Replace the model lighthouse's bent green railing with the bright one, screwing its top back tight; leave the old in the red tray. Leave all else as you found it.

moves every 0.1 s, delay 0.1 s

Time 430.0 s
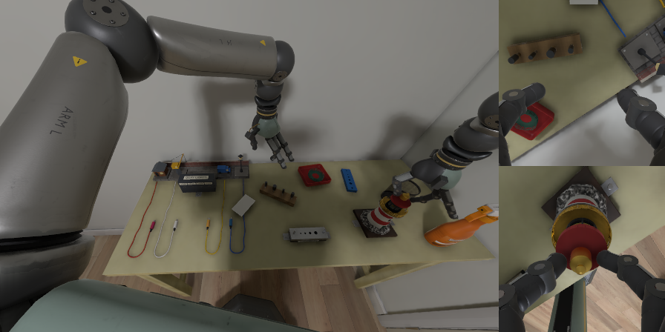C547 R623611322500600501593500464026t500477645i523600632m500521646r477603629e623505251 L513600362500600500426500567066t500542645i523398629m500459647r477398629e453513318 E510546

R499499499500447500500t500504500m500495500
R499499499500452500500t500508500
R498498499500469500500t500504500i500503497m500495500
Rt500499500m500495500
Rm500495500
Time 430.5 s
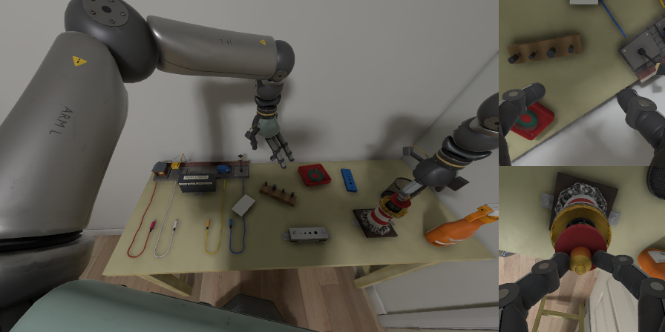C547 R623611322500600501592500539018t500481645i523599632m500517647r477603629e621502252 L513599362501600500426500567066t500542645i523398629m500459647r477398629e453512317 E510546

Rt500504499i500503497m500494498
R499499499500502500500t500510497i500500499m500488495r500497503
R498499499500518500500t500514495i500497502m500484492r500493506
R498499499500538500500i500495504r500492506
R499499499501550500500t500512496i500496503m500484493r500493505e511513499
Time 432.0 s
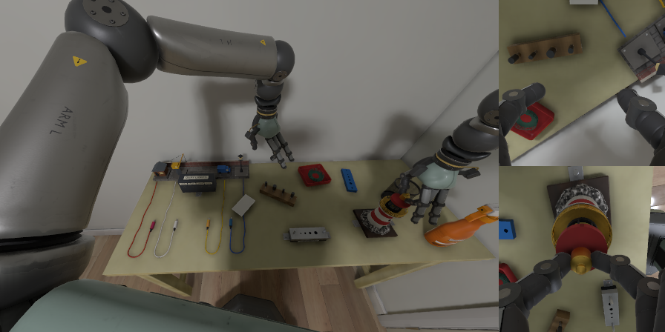C547 R623611322500600501476501403014t500483645i523584643m500514646r477580644e631516250 L513600362501600500426500567066t500542645i523398629m500459647r477398629e453513318 E510546

R499499499500555500500e498500504
R499498499500555500500
R499498499500554500500e498499503
R499499499501555500500
R499498499500554499500
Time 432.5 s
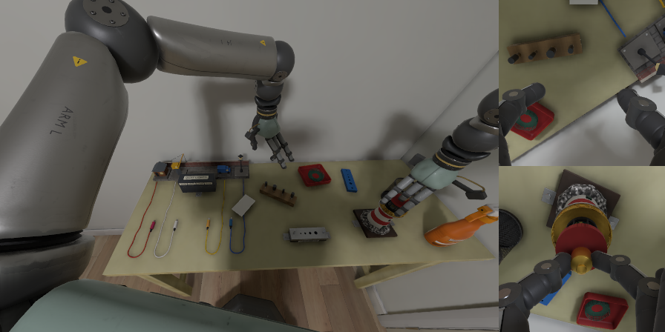C547 R623611322500600501405500470014t500483645i523584643m500515646r477578645e631516249 L513600362500600500426500567066t500542645i523398629m500459647r477398629e453513317 E510546

R499498499500555500500e496497505
R499498499500556500500
R499498499500555500500e498499503
R499498499500554500500e498499504
R499498499501555500500
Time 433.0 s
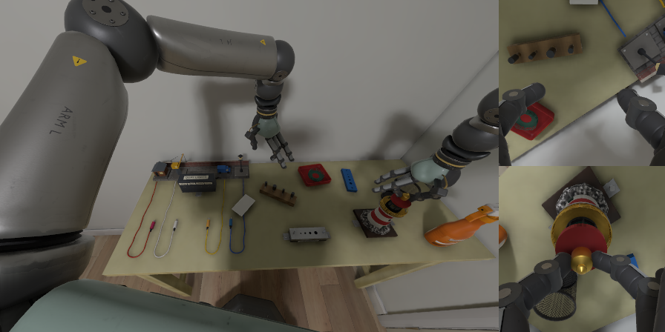C547 R623611322500600501418499558014t500483645i523584643m500515646r477578645e630516250 L513599362500600500426500567066t500542645i523398629m500459647r477398629e453512317 E510546

R499498499501555500500e498499503
R499498500500555500500
R499498500500555500500
R499498499500555500500e498499504
R500498499500555500500t500509497i500504498m500486495
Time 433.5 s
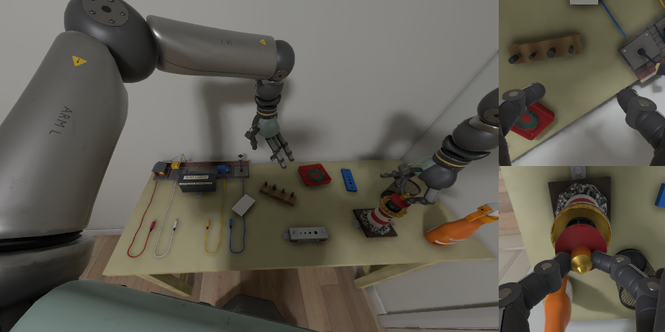C547 R623611322500600501518499598014t500483645i523584643m500514646r477578645e630516250 L513599362501600500426500567066t500542645i523398629m500459647r477398629e453512317 E510546

R499498500500552499500t500503499i500501499m500495498
R499498499501549500500t500500499i500499500m500501500
R499498499501532500500t500500499
Rt500500499m500501500
Ri500502500m500501500
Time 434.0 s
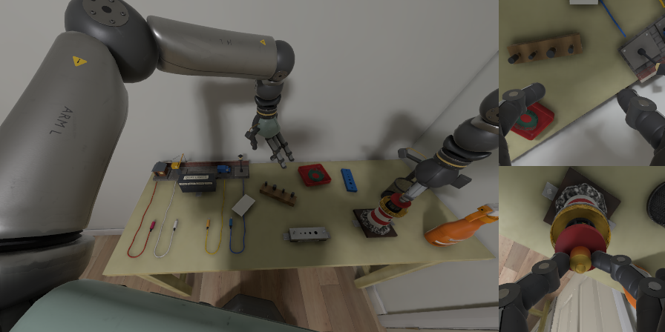C547 R623611322500600501581499559017t500481645i523584643m500516647r477578645e631518250 L513599362500600500426500567066t500542645i523398629m500459647r477398629e453512318 E510546

R499499499500500500500t500498500i500504498m500503500r500505498
Rt500496500m500505500
R499499499500491500500t500496500
R498499499500471500500t500498500i500502499r500504498
R498499499500455500500i500508494r500511493
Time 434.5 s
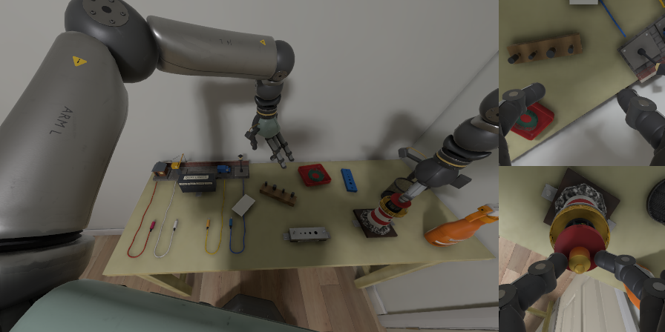C547 R623611322500600501575499566026t500477645i523588641m500520647r477582643e631517250 L513599362500600500426500567066t500542645i523398629m500459647r477398629e453512317 E510546

R498499498500448499500i500509494r500513492
R498498499500447499500i500505496r500513491
R499498499500446500500i500509493r500510492
R499499499500446500500i500507494r500507494
R498499498500445500500i500506495
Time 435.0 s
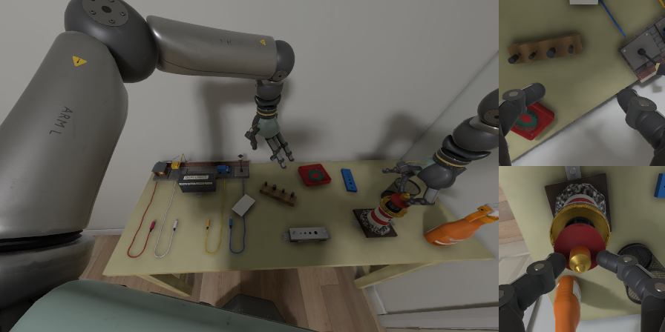C547 R623611322500600501487499599027t500476645i523598633m500521647r477599632e628512250 L513599362501600500426500567066t500542645i523398629m500459647r477398629e453512317 E510546

R498499498500445499500r500503498
R498499499500445499500
R498498499500445500500
R499498499499445500500
R499499498500446500500e494495505
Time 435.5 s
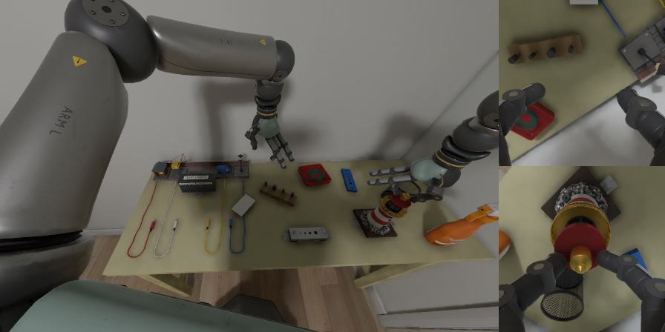C547 R623611322500600501408499540027t500476645i523603629m500521647r477603629e624506252 L513599362500600500426500567066t500542645i523398629m500459647r477398629e453512317 E510546

R499499499500446500500e500501503
R499499498500446500500e500501503
R499499498500445499500e499501503
R499499499500445499500e499501503
R499499499500446500500e499501503
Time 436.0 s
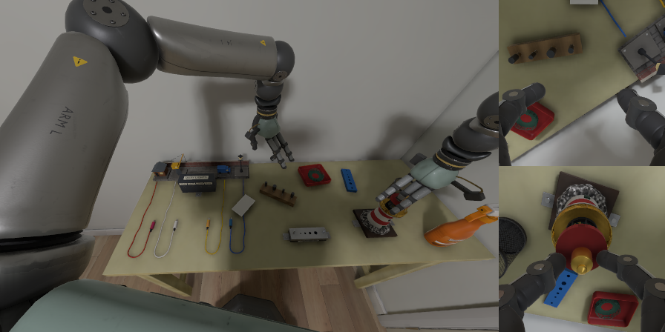C547 R623611322500600501418501442027t500476645i523603629m500521647r477603629e623506251 L513600362500600500426500567066t500542645i523398629m500459647r477398629e453513318 E510546

R499498499500446500500e499500503
R499498499500445500500e500501503
R499499498500445500500e499500503
R499500498500445500500e499501503
R499499499500445499500e498500503
